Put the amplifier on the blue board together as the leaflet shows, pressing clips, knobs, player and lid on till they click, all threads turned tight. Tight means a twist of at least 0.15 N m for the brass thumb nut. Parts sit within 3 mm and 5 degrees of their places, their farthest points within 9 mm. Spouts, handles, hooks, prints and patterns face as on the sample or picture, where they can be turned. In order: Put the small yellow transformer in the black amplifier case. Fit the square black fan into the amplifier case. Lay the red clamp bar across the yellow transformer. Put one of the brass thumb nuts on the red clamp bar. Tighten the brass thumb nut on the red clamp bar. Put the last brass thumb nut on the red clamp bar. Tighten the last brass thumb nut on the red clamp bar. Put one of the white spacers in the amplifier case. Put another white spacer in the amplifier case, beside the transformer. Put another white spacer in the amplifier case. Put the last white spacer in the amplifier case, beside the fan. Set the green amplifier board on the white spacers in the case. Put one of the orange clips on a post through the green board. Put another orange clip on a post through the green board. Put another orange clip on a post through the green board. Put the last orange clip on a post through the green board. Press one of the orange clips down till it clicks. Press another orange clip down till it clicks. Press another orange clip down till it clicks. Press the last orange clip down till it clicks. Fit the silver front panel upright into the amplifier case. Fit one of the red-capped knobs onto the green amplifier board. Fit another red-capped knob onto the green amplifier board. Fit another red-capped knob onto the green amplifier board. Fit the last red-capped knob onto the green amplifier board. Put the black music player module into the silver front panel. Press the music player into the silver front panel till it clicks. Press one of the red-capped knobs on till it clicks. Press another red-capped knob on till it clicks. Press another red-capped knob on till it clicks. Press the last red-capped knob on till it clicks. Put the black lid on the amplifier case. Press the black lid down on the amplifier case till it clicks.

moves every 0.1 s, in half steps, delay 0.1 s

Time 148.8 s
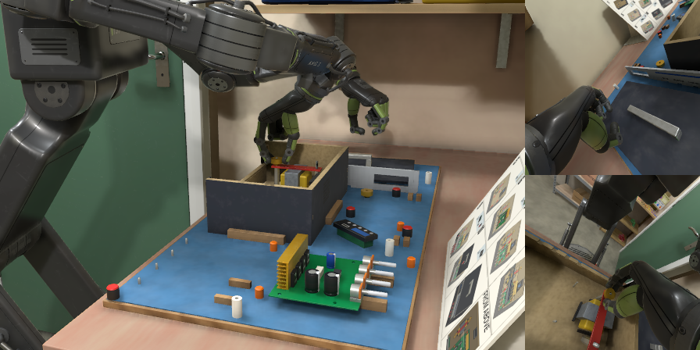C516 R506571528499600500416499554019t515531624i524564626m507566626r490540566l478539560e485509460 L561570577512598487434518573011t518472606i518434608m506457574r490460566l478461560e471538629

R498498498500602500500t502516494i498490496m499489496r500500497e466504412
R500498498500606500500t502518494i498489496m499488495r500500497l501500497
R500498498500602498500m499488496r500500497l500500498e466484425
R500496498502590498500t501516495r500500497l500500498
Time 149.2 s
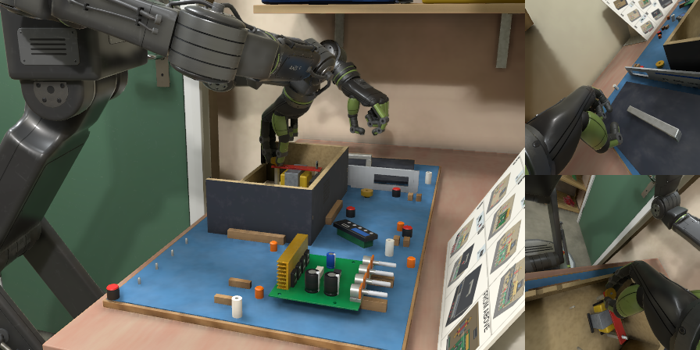C516 R505571527499600499475501597015t516534623i524562625m506565625r490540563l479539556e478508442 L561570576512598487434518573011t518472606i518434608m506457574r490460566l478461560e471538629

R503496496502582498500r500500497l500500498
R503498496500578498500t500516494r500500497l501501498e480498469
R502496498500576498500e479520479
R503496496502556498500r500501497l500501498
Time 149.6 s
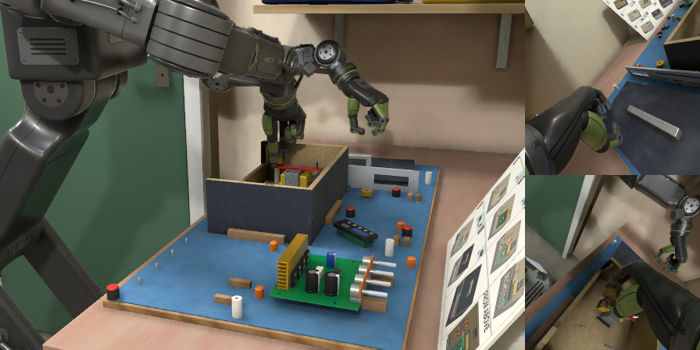C516 R505571528499600499532501595015t517533623i524562625m506564625r490540559l479540554e474508435 L561570577512598487434518573011t518472606i518434608m506457574r490460566l478461560e471538629

R505496497502526498500
hold
Rt499517494r499501499l500501498
Rt499516494i499491497m500490496
R503496496500500498500t499508498i499496499m500495498l500500499
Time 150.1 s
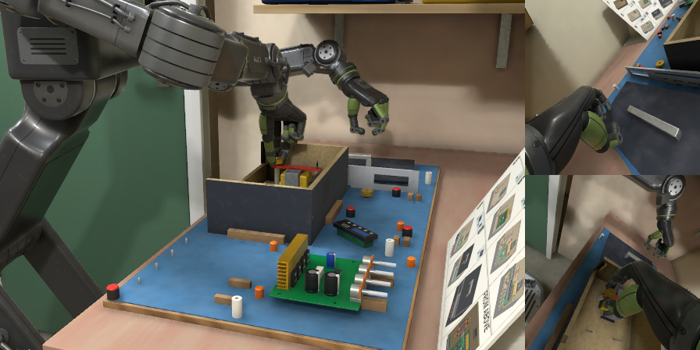C516 R505571528499600500542500591015t516533623i524562625m506564625r490541557l478542551e473509435 L561570577512598487434518573011t518472606i518434608m506457574r490460566l478461560e471538628

R503496496500496498500t500499500i500501500m499500500r501499501l500499501
R503496494500480498500t500498500i500503500m500502500
R503498494500458500500t500497500i500503500m500503500
R503500494500440500500
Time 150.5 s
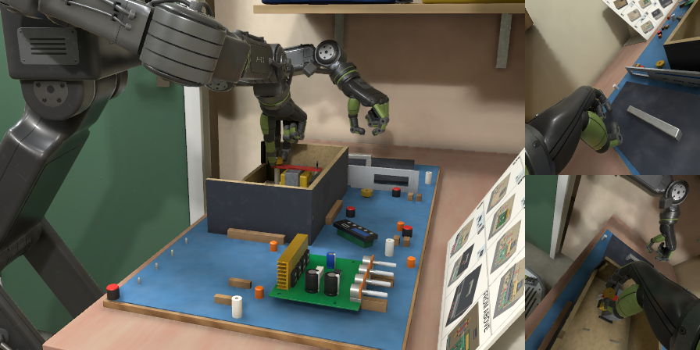C516 R506571527499600500527500596021t517530624i524566625m506566625r491540558l478541552e474507435 L561570576512598487434518573011t518472606i518434608m506457574r490460566l478461560e471538628

R500498498500430500500
R498498500500426500500m500501500
R496500499500416500500i499498499
R498498498502410498500i499497499
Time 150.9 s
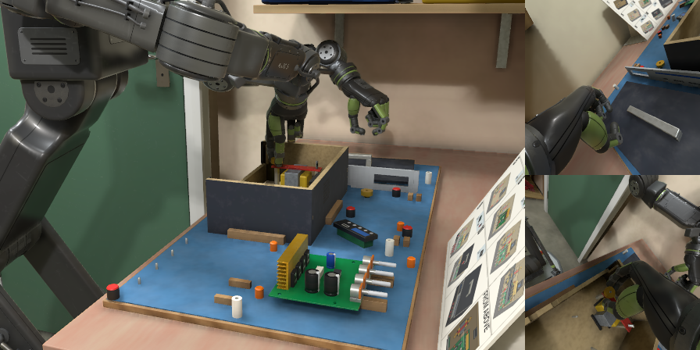C516 R506571527499600499473500596024t517529624i524567625m506568626r491540558l478541552e478509443 L561570576512598487434518573011t518472606i518434608m506457574r490460566l478461560e471538629

R498496500502414498500
R498496500500430500500
R498498498500460500500
R498498498500486500500
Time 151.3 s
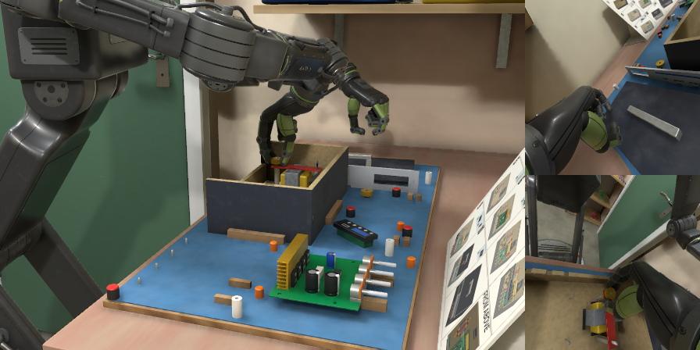C516 R506571528499600500430499572023t517529624i523566625m506568626r491540558l478541552e483510454 L561570577512598487434518573011t518472606i518434608m506457574r490460566l478461560e471538629

hold
Rt498502501i500501501m500495500r499500508l501498508
hold
Rt499503500m500500499
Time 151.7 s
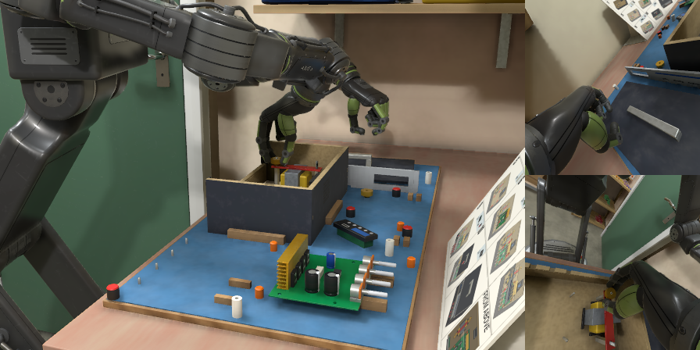C516 R506571527499600500429499571022t515530625i523567626m506566626r490540564l479539558e483510454 L561570576512598487434518573011t518472606i518434608m506457574r490460566l478461560e471538629

Rt500505500i500501500m500501499r500500502
Rt500505500
Rt500499500i500498500
Rt500506498i500494499m500495499r500500499l500500499
Rt501510496i499492498m500493498r500500497l501500497
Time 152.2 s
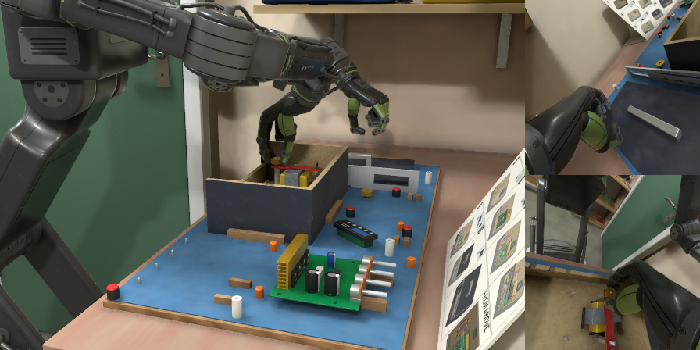C516 R506571527499600500430499571019t515533624i524566626m506567625r490540566l479539560e483510454 L561570576512598487434518573011t518472606i518434608m506457574r490460566l478461560e471538629

R498498498500502498500t501512496i499493498
R498498498500516498500t502514495i499493498m500493497r500500497l501500497e496496485
R498498498500534500500t502516495i499492498m500492497r500500497l501500497
R498498498500550500500r500500497
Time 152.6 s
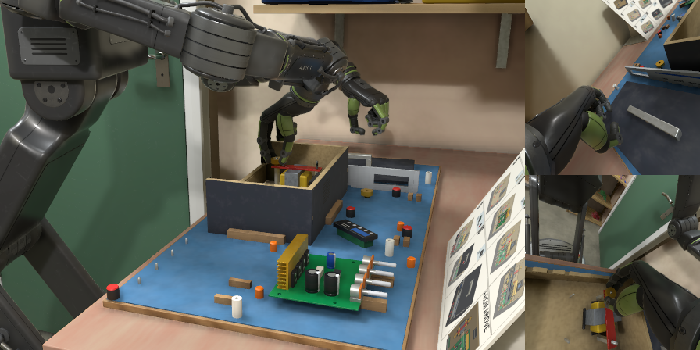C516 R506571527499600500439500579016t515535624i524565625m506566625r490540562l480539556e482510451 L561570577512598487434518573011t518472606i518434608m506457574r490460566l478461560e471538629

R498498498500558500500t502516494i498491497m500491497r500500497l500500498
R498498498502560500500t502516494i498490497r500501497l500500498e480490455
R498498500502560500500t502519493i498489497m500490496l500501498
R498496500500560498500t502521491i498488496m499489495r500501498
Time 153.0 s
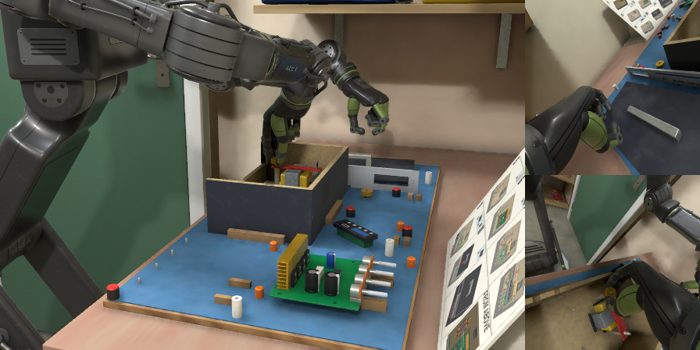C516 R506571527499600500478499598015t515535624i524565625m506566625r490541558l479539553e478508441 L561570576512598487434518573011t518472606i518434608m506457574r490460566l478461560e471538629

R500496500500562498500t502522491l500501499
R500496500500562500500t503522491i498488496r499501499l500501499
R502496500500560500500m500489496r499501499
R502496500500554500500
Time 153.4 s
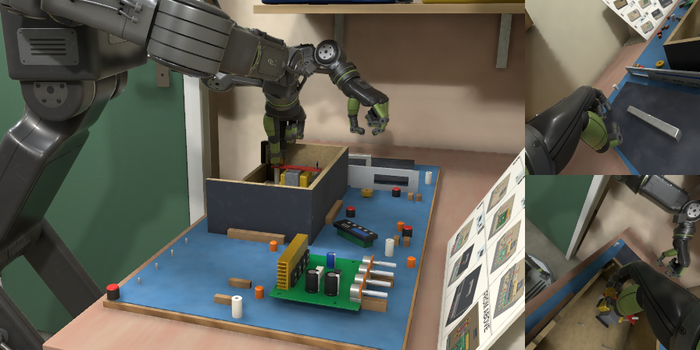C516 R505571527499600500522500597014t514535624i525564625m505565624r490541557l479541552e475505436 L561570576512598487434518573011t518472606i518434608m506457574r490460566l478461560e471538629

R504496501500546498500r500501499l500501499
R504496499500528498500
hold
hold
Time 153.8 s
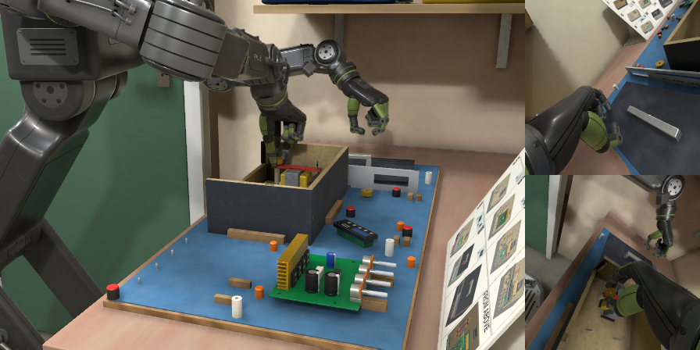C516 R505571527499600501542500591015t513535624i525564625m506565624r490542556l478542551e474507434 L561570576512598487434518573011t518472606i518434608m506457574r490460566l478461560e471538628

Rt506523490m500490496r500501500
Rt504518493i498492497m500492497
R504496499498496498500t501506498i499497499m500497499
R504496499498490500500t500499500i500501500m500501500r500499500
R505498497498472500500t500497500i500503500m500503500
R503498496500452500500t500497500i500504500m500504500
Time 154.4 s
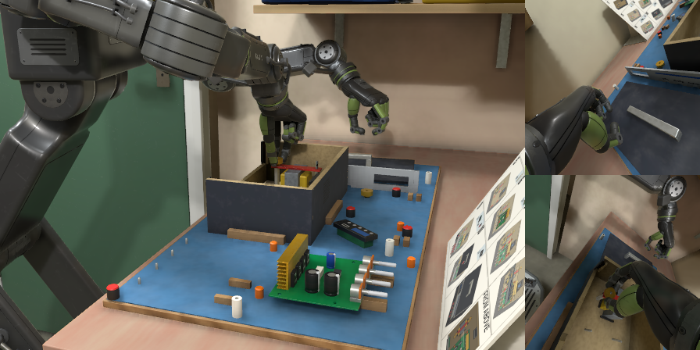C516 R505571527499600500537500593018t514532624i525565625m506566625r490542556l478542551e475505435 L561570576512598487434518573011t518472606i518434608m506457574r490460566l478461560e471538628

R500500498500438500500i500502500m500502500
R498498500500430498500m500498500
R498498500500424498500
R498498500500414500500t500497500i499499500m500499500r500500503l500500503
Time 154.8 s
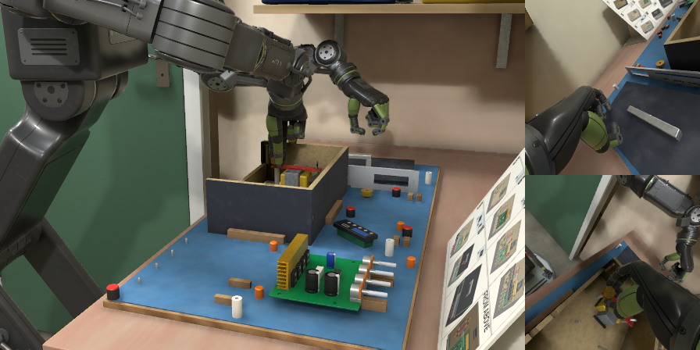C516 R506571527500600500491500600023t514530624i525568625m506567625r490542556l478542551e478506440 L561570576512598487434518573011t518472606i518434608m506457574r490460566l478461560e471538629

R496498499500410500500t501497500l500499503
R498496500500418500500r500500503l500500503
R498498500500438500500l500500502e523498554
R496498497500468500500r500499502l500500501
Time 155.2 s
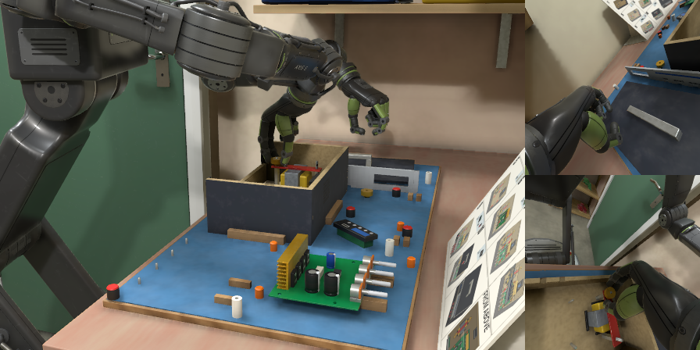C516 R506571528499600500436499576025t514527624i524568625m506567625r490542560l478541554e483508453 L561570577512598487434518573011t518472606i518434608m506457574r490460566l478461560e471538629

hold
Rl501499500
Rt501503500i500496500m500496500r500499505l501498505
Rm500501500
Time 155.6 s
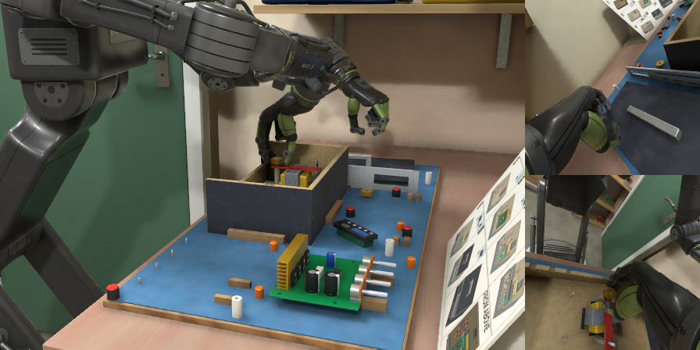C516 R506571527499600500429499571025t514527624i524567625m506567625r490541561l478540555e484508454 L561570576512598487434518573011t518472606i518434608m506457574r490460566l478461560e471538629

Ri500496500m500501500
Rt500503501i500495500
Ri499500500
Rt500503500
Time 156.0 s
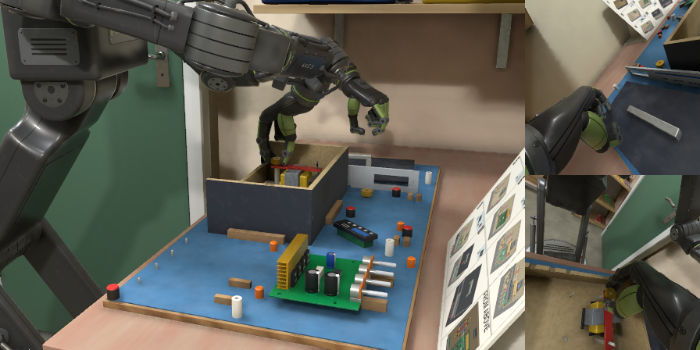C516 R506571527499600500429499571020t515531624i525564626m506568625r490540566l479539560e484508454 L561570577512598487434518573011t518472606i518434608m506457574r490460566l478461560e471538629

Rt500505500
Rt500505500
Rt500502499i500497499m500499500
Rt501511496i499492498m500494498r500500498l500500498
Rt502520491i499488496m500489496r500500497l501500497
Rt502524490i498487496m500488496r500500497
R498498500500506500500i498487496r500500497l501501497
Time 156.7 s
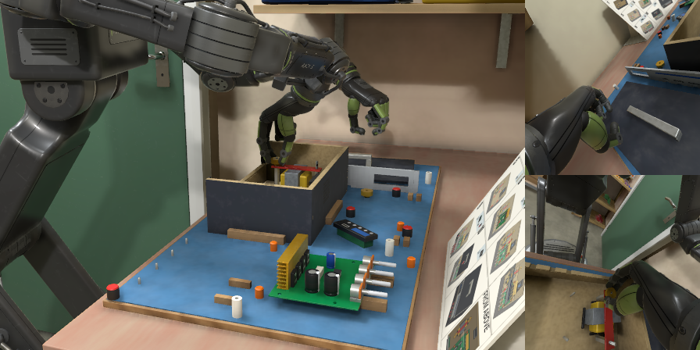C516 R506571527499600500430499571015t516535624i524563625m506566625r490540563l479539557e484508454 L561570576512598487434518573011t518472606i518434608m506457574r490460566l478461560e471538629

R498498500500522500500t501517494i498490497m500492497r500500497
R498498500500540498500i498491497r500500497l500500498
R498498500500552498500t502519493i498490497m499491497r500500497l500500498
R500498500502560500500t504522492i498489497m499489496l500500498e480492455
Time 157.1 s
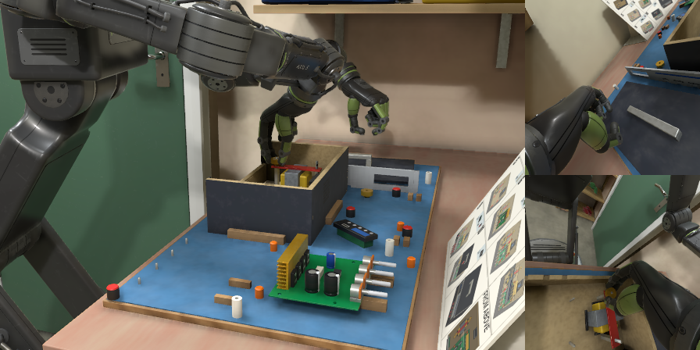C516 R506571527499600500450500586015t513535624i524563625m507567625r490540560l479540554e481508448 L561570576512598487434518573011t518472606i518434608m506457574r490460566l478461560e471538629

R500498500502562500500t506523491m499487496r500501498l500501498
R502498500500562500500m500488495r500501498l500501498
R502498502500562498500t508522491i497489496
R502498500500564498500
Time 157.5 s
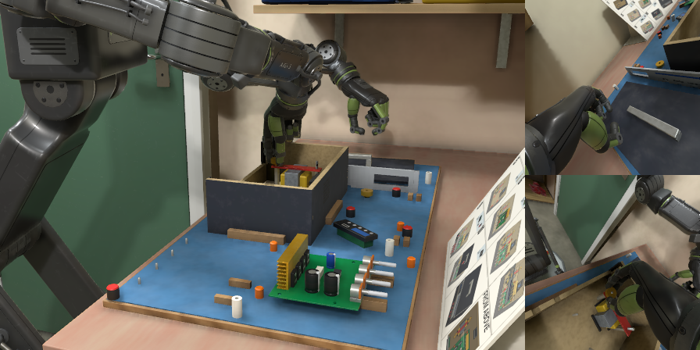C516 R505571527499600500492500600013t511536623i525562625m507567625r491541557l479541552e477505439 L561570576512598487434518573011t518472606i518434608m506457574r490460566l478461560e471538628

R504496501500564498500t510523491r499501499l500501499
R504496501500560498500
R504496499502554498500
R506496499502542498500t513523490m499487495r500502499
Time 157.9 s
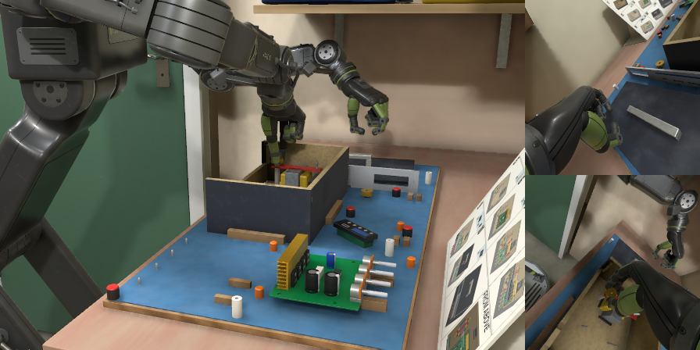C516 R505571527499600500533500594013t510536623i525561625m507567625r490542556l478542551e475504435 L561570577512598487434518573011t518472606i518434608m506457574r490460566l478461560e471538628

R507496497500524498500e500502502
R507496497
Rt515523491
hold
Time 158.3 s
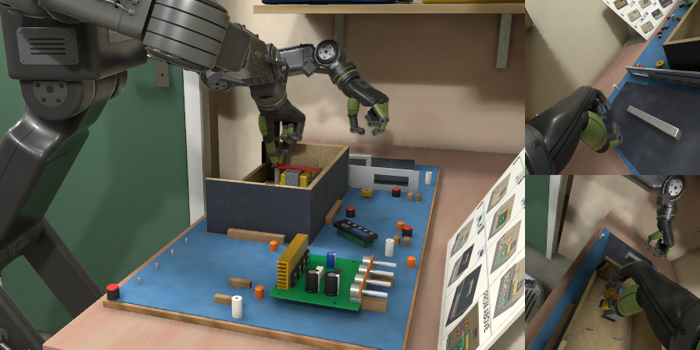C516 R505571528499600501542500591013t510536623i525561625m507567625r490543556l478542551e475504435 L561570577512598487434518573011t518472606i518434608m506457574r490460566l478461560e471538628

R507496497498506500500t516524490
R508498497498516498500
R508498499498528498500
R508498497500538498500
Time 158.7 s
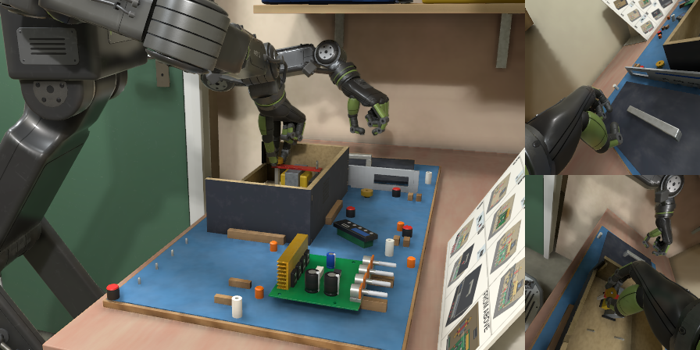C516 R505571528499600500550501587014t512535624i525561625m507567625r490543556l478542551e475506435 L561570576512598487434518573011t518472606i518434608m506457574r490460566l478461560e471538628

R508498497500540498500
R508498497500536498500t516525489
R509498495498530498500
Rt506522491i497490497m499486495
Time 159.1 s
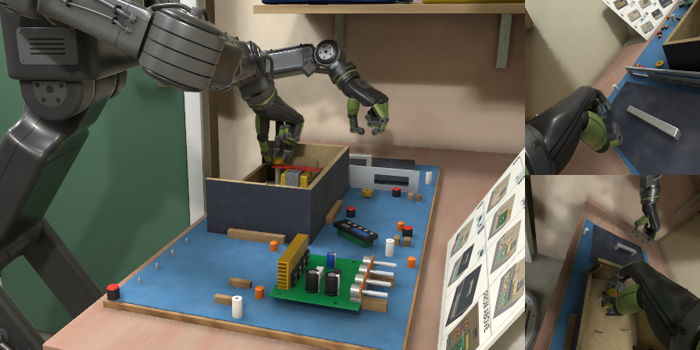C516 R505571528500600500569500573000t527548619i523557624m506565624r490543556l478542551e473511436 L561570577512598487434518573011t518472606i518434608m506457574r490460566l478461560e471538628

Rt491510496i499493498m499490497
R495498495500502500500t491508497i499492497m500491497
R495498493t492509497i499490497
Rt492509496m500491496
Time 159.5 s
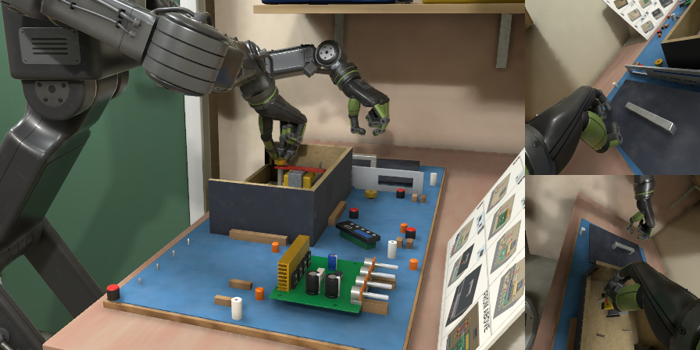C516 R506571528500600500571500571000t526551619i523559624m506563624r490543556l478542551e473512436 L561570577512598487434518573011t518472606i518434608m506457574r490460566l478461560e471538629

Rt494507497i499491497r500500501
Rt492497501i499497498m500496498r500500503l501499503
Rt490482504i500505500m500502500r500496505
Rt489476505i500508501m500505501r500497508l501498507
Rt488473506m500505501l500499504
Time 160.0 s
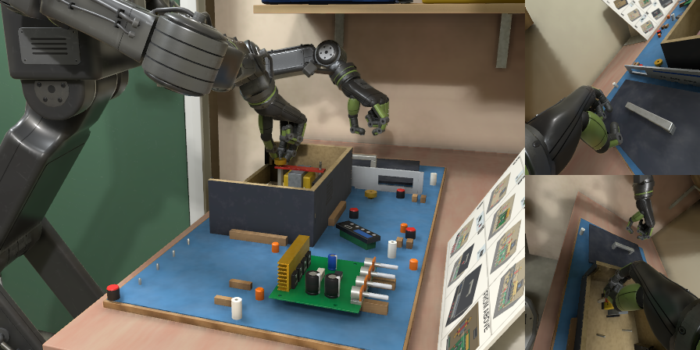C516 R506571529500600501571500571001t524547619i523562625m506564625r490540560l479541554e473511436 L561570577512598487434518573011t518472606i518434608m506457574r490460566l478461560e471538629

Rt488473505r500500504
Ri500502500m500501500r500500502l500500502
Rt500499500
R498492502t502502500i500504500m500503500
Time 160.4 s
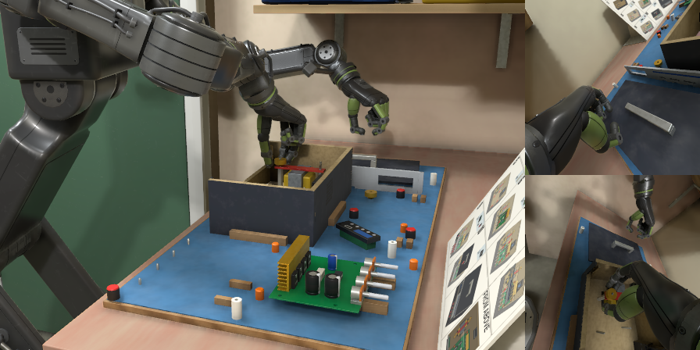C516 R506571527500600500571500570033t512519625i523568626m506568625r490540566l479539558e473512436 L561570576512598487434518573011t518472606i518434608m506457574r490460566l478461560e471538628

R498474500l500500501
R504456499500498500500
R521444495500494500500
R542442490500488500500
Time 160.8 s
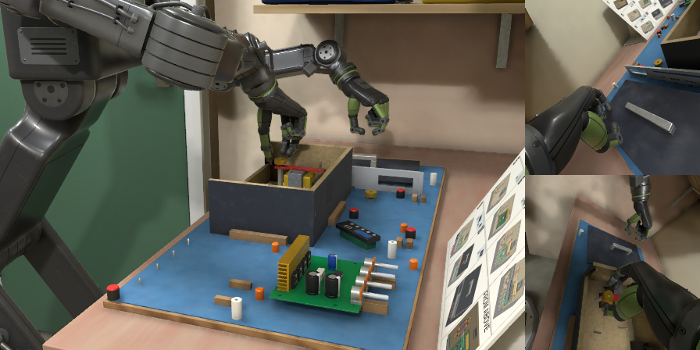C516 R507565527500600500570500571034t514522625i523571626m506571625r490540566l478539559e474507435 L561570576512598487434518573011t518472606i518434608m506457574r490460566l478461560e471538629

R569450483500482500500e514444500
R588462480500478500500
R600476480500476500500
R600492480502476500500
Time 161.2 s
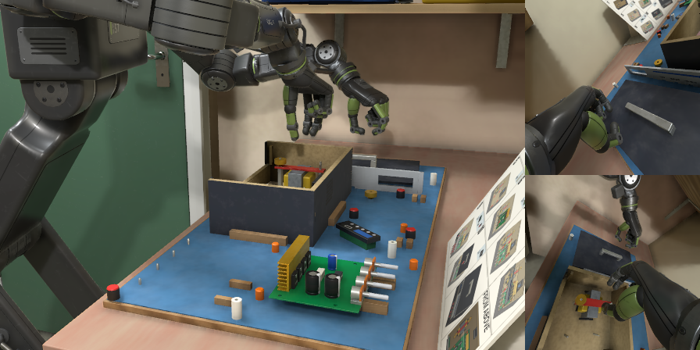C516 R523556524499600500560501580034t514522625i523571626m506571625r490540566l478539559e478497437 L561570576512598487434518573011t518472606i518434608m506457574r490460566l478461560e471538629

R600504478502476500500
R594520479500476498500
R583544481500478498500
R567566485500482498500
